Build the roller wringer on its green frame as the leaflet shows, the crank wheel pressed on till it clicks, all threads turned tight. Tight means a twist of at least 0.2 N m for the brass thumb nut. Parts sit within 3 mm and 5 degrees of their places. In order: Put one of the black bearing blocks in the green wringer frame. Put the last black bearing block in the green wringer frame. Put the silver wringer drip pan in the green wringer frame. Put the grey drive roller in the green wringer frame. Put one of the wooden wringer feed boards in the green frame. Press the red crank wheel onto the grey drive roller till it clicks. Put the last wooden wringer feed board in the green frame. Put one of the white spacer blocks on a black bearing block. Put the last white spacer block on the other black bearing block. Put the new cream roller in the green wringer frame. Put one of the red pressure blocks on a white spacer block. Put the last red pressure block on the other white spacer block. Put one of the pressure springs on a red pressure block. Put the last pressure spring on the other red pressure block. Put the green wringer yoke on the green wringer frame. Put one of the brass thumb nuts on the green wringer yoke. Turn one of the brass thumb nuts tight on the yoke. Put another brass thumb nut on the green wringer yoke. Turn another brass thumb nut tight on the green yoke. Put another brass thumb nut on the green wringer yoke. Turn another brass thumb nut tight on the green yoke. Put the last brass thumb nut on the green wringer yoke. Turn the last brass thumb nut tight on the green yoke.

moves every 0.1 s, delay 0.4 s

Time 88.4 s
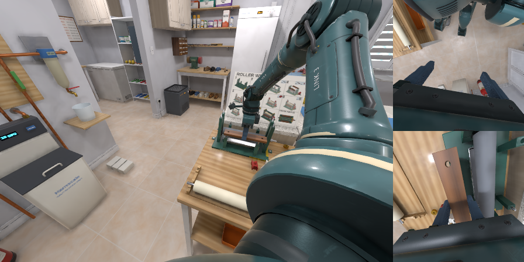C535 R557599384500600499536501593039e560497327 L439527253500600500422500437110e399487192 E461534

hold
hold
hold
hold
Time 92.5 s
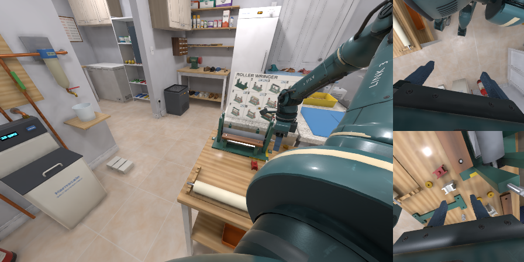C535 R593598358507599490561503579054e581491309 L439528253500600500422500437110e399487192 E461534

R543507468497510496500
R543506467496510496500
R543507467496510496500
R543507467496510496500
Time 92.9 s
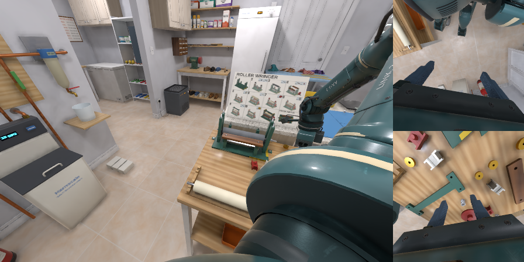C535 R611600344511598484572503569054e584491306 L439527253500600500422500437110e399487192 E461534

R542507468497510496500
R539506470497509496500
R535506473497508496500
R525508481498505497500
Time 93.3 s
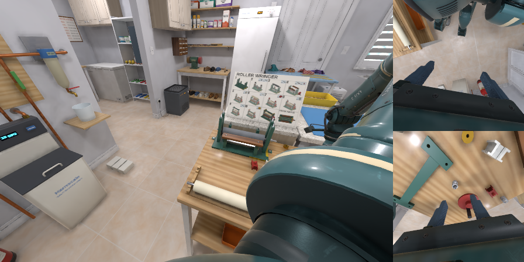C535 R629603330513596477582503558054e589495304 L439527253500600500422500437110e399487192 E461534

R515511489499503499500
R506507496
hold
R500500500500500499500
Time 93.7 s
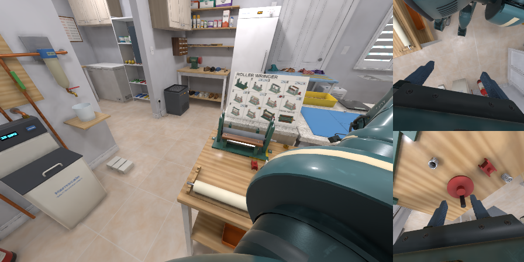C535 R644607319515595471588501548054e594500304 L439527253500600500422500437110e399487192 E461534

R500500500
hold
hold
R501512498
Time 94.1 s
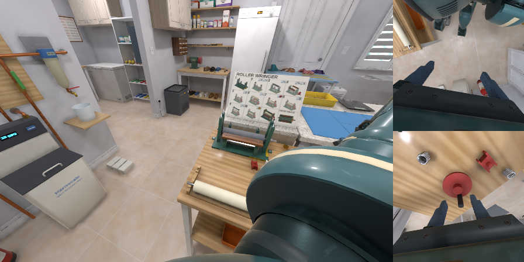C535 R645609318515595471588501547054e595501304 L439527253500600500422500437110e399487192 E461534

R501524497499501500500
R502531496
R503530495
R502526494
R501520495
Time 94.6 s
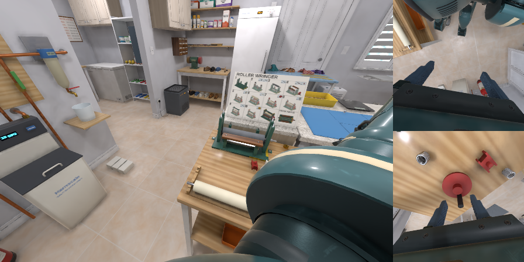C535 R646612317515594471589500546054e597505306 L439527253500600500422500437110e399487192 E461534

R501511498
R501504499
hold
R500500500500500500467
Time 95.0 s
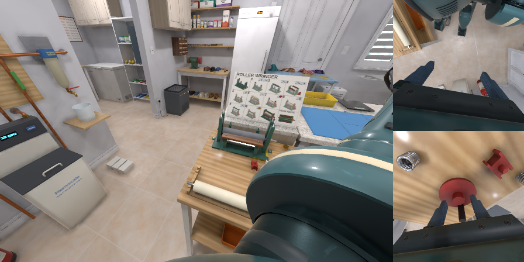C535 R646624315515594470589501546054e600512308 L439527253500600500422500437110e399487192 E461534

hold
hold
hold
hold
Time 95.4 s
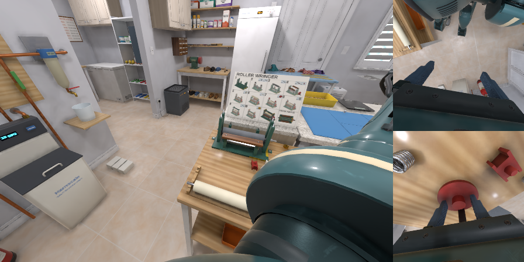C535 R647626315515594470589501546054e600513309 L439527253500600500422500437110e399487192 E461534

hold
hold
hold
R500489500
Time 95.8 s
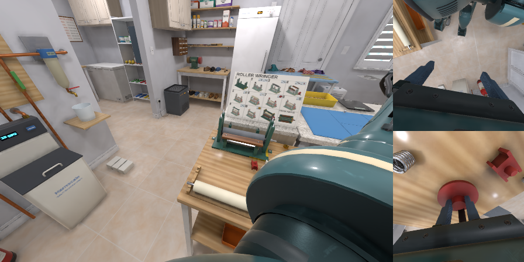C535 R647626315515594470589501546029e600513309 L439527253500600500422500437110e399487192 E461534

R500476500
R500466500
R500464500
R500469500
R500478500
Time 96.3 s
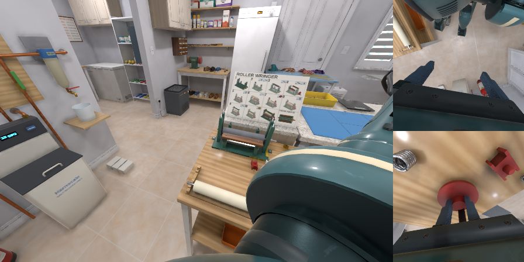C535 R647621315515594470589501546029e599510307 L439527253500600500422500437110e399487192 E461534

R500489500
hold
R500500500
hold
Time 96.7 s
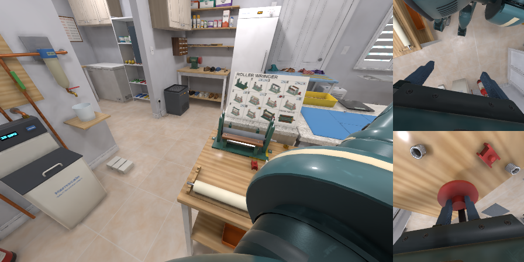C535 R647608315515594470589501546029e596501303 L439527253500600500422500437110e399487192 E461534

hold
B495495505
B487487513
B479479522
B473473528
B470469531
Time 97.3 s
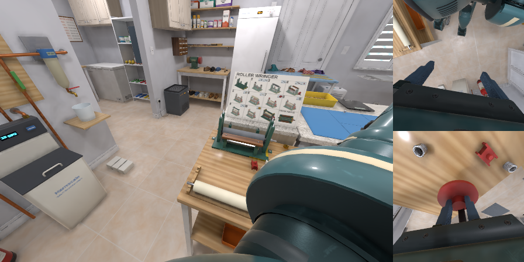C535 R647607315515594470589501546029e596501303 L439527253500600500422500437110e400487192 E461534

B471470530
B475474526
B482481519
B490490510
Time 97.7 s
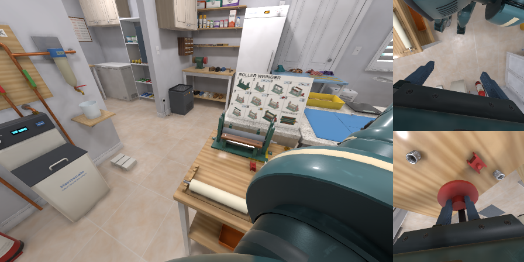C535 R647607315515594470589501546029e597501304 L439527253500600500422500437110e402487191 E461534

hold
hold
hold
hold
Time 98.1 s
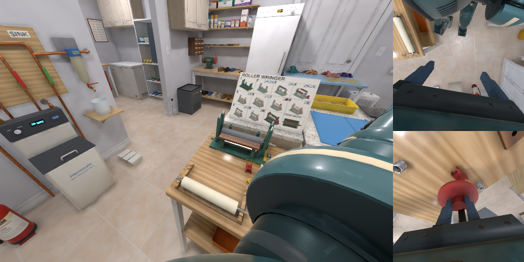C535 R646608315514594470589501546029e595501303 L439527253500600500422500437110e399487192 E461534

hold
hold
R499498501
R496490505503499503500
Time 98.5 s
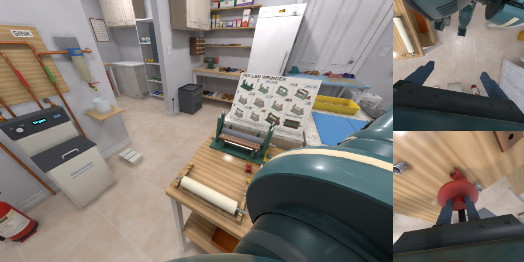C535 R647608315515594470589501546029e596501303 L439527253500600500422500437110e399487192 E461534

R492483512507497507500
R483486523513495513500
R474494535519492519500
R470499541522491522500
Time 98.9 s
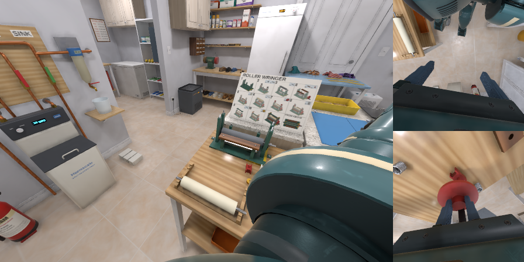C535 R646607315514594470589501546029e595500302 L439527253500600500422500437110e399487192 E461534

R470499541523491522500
R469498541524491522500
R469496540524491523500
R469496540523491523500
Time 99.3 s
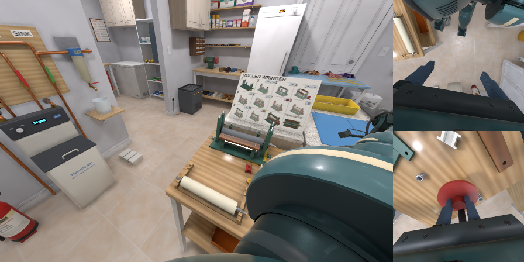C535 R638602326495600492583509555029e602500289 L439527253500600500422500437110e399487192 E461534

R469495540523490522500
R469494540523490522500
R470494538523491522500
R470494538523491523500
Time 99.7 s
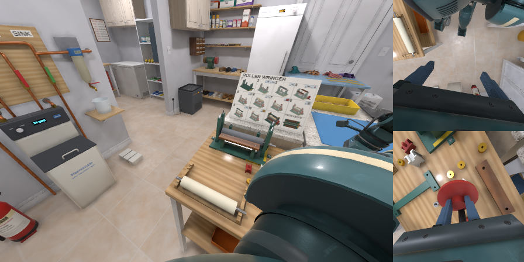C535 R625601343462590523571513569029e611513278 L439527253500600500422500437110e399487192 E461534

R472496535522491522500
R478507528518493517500
R485519519512496511500
R492525510506498506500
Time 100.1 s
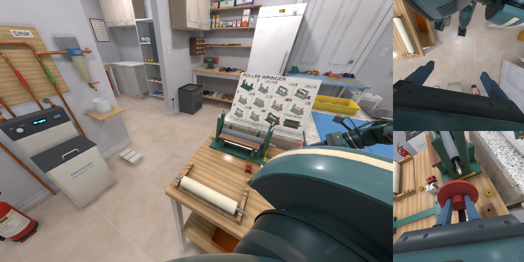C535 R612599360432561541557508582029e617533280 L439527253500600500422500437110e399487192 E461534

R497525503
R498517501
R497508501
R497502502
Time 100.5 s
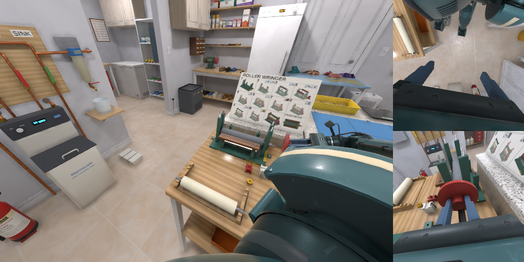C535 R604603370418534545548499588029e615549289 L439527253500600500422500437110e399487192 E461534

R498500501
hold
R500500500
hold
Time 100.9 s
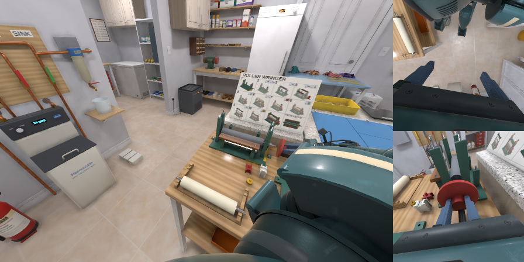C535 R603609371417533545548499588029e614552291 L439527253500600500422500437110e399487192 E461534

hold
hold
R499500501
R497500502501500500500
R495499503
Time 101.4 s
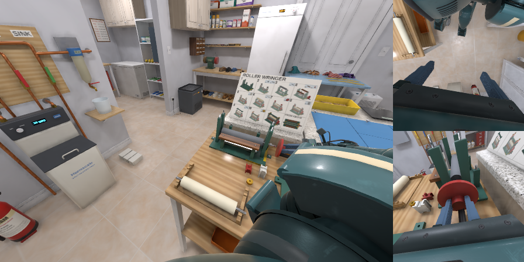C535 R602609372417533545548499588029e614552291 L439527253500600500422500437110e399487192 E461534

R495499503501501501500
R495499503
R496500503
R495500503
R494500503
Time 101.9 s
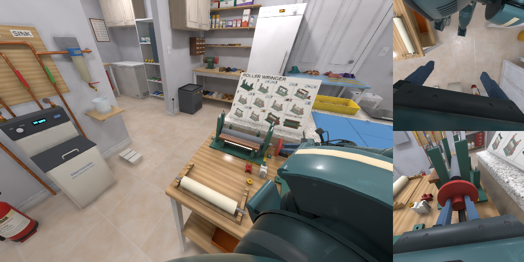C535 R601609373417533546548499588029e615552291 L439527253500600500422500437110e399487192 E461534

hold
hold
R500500500
hold
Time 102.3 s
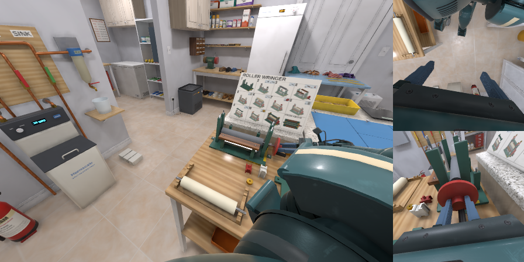C535 R599609374417532546549499587029e614552291 L439527253500600500422500437110e399487192 E461534

hold
R497500502
R494500504
R491500505
R491500505
R491500505
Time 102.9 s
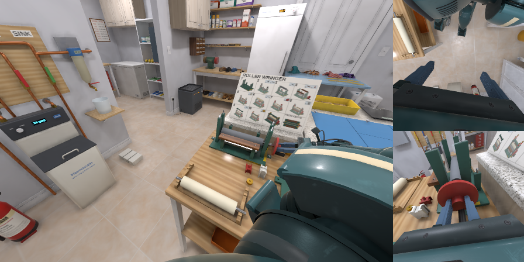C535 R598609374418532546549499587029e614552292 L439527253500600500422500437110e399487192 E461534

R490499506500500500500
R488499507
R485499508
R485499508
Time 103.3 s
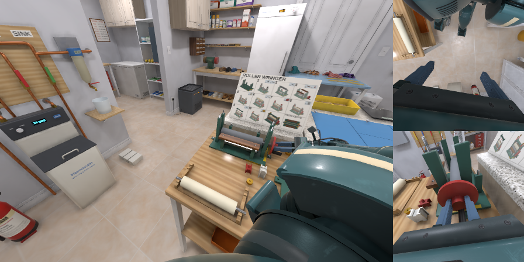C535 R595609376418533547549499587029e614551292 L439527253500600500422500437110e399487192 E461534

R485499508
hold
hold
R490500505
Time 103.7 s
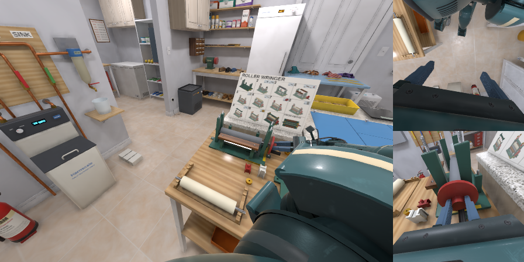C535 R594609377418534547550499587029e614550292 L439527253500600500422500437110e398487193 E461534

R495500502
R500500500
R503500498
R503500497
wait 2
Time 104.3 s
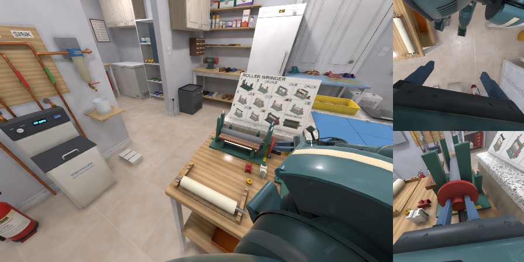C535 R595609376418533547550499587029e614551292 L439527253500600500422500437110e399487192 E461534

hold
hold
R503500498
hold
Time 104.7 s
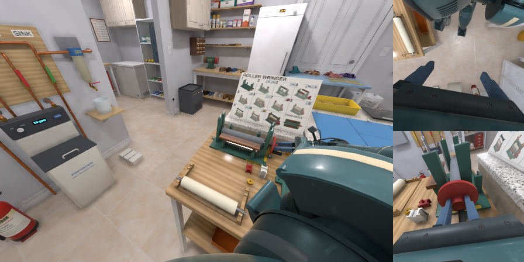C535 R595609376418533547549499587029e615551292 L439527253500600500422500437110e399487192 E461534

R503500498
hold
hold
R500500500
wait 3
R500500500500500500515
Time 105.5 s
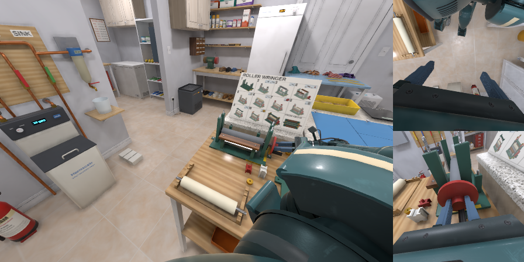C535 R595609376418533547549499587029e614551292 L439527253500600500422500437110e399487192 E461534

hold
hold
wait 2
R500500500
hold
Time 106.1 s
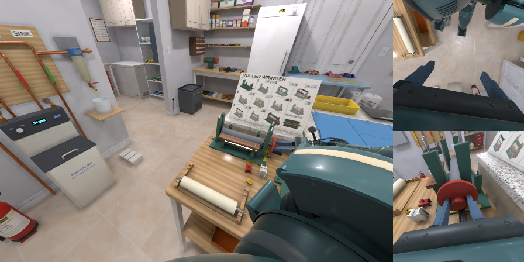C535 R595609376418533547549499587044e614551292 L439527253500600500422500437110e399487192 E461534

hold
R510493494
R520485488
R524478486
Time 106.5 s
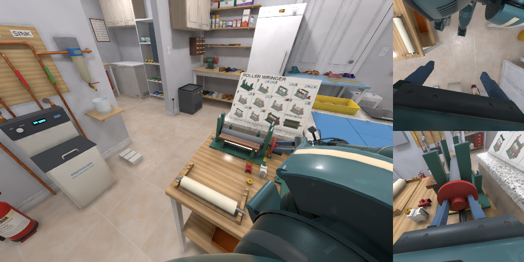C535 R596609376418533547549499587044e614551292 L439527253500600500422500437110e399487192 E461534

R522474487499500498520
R527482489494500489500
R533494490488500479500
R537503491484500473500
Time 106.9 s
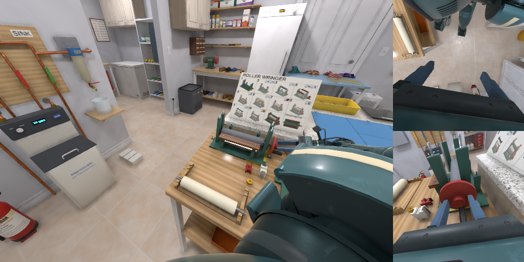C535 R601605373418533547549499587044e616549289 L439527253500600500422500437110e399487192 E461534

R539507490484500472500
R541508489484500472500
R541508489484500471500
R541507489484500471500
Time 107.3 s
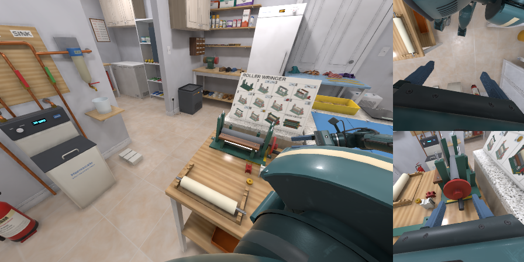C535 R613599368427554542549499587064e616537288 L439527253500600500422500437110e399487192 E461534

R541505489484500472500
R540504489485500473500
R535504490486500475500
R525507493490500482500
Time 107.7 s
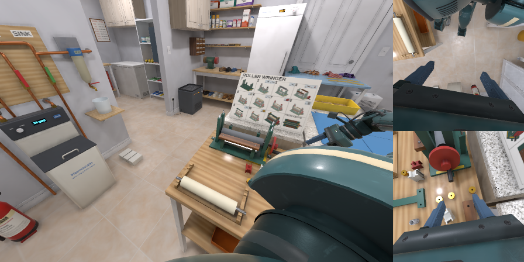C535 R630602363457587524548499588064e612527294 L439527253500600500422500437110e399487192 E461534

R515509496495500490500
R508507498498500495500
hold
hold
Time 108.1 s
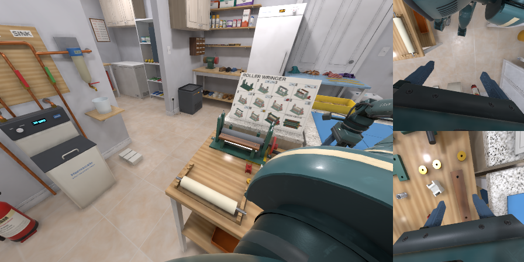C535 R646604359493600504548500588064e608523301 L439527253500600500422500437110e399487192 E461534

R499500500
hold
hold
R500510500
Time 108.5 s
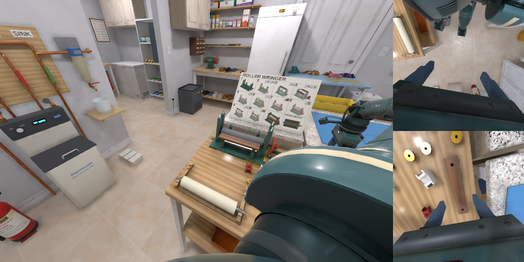C535 R649607358499600501548499588064e608523302 L439527253500600500422500437110e399487192 E461534

R500520500
R500529500500500501500
R501532500
R500532500
R500528499
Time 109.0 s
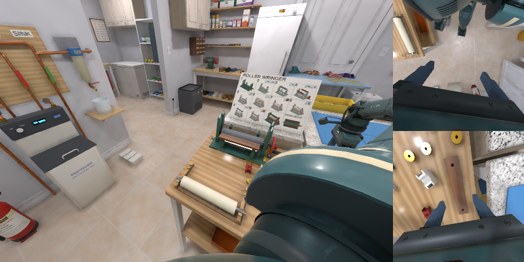C535 R649610358499600501548499588064e608525303 L439527253500600500422500437110e399487192 E461534

R500522499499501500500
R500516500
R500509500500500500500
R500503500
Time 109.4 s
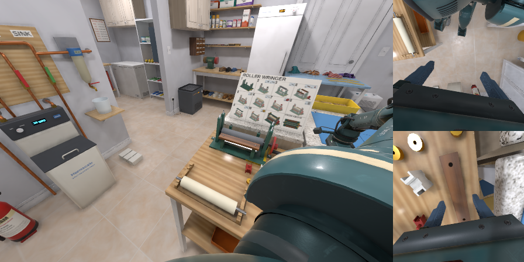C535 R649622358498600501548500588064e607533307 L439527253500600500422500437110e399487192 E461534

hold
R500500500500500500467
hold
hold
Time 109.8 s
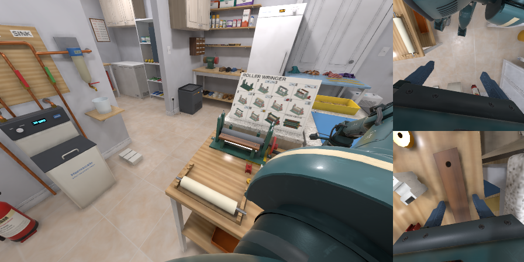C535 R649628358498600501549500587064e607536309 L439527253500600500422500437110e399487192 E461534

hold
hold
hold
hold
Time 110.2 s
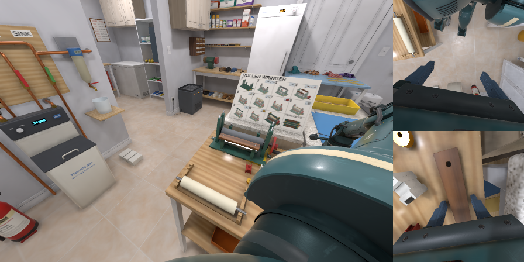C535 R649628358498600501549500587047e607536309 L439527253500600500422500437110e399487192 E461534

hold
R500486500500500500490
R500471500
R501455499
R500447500
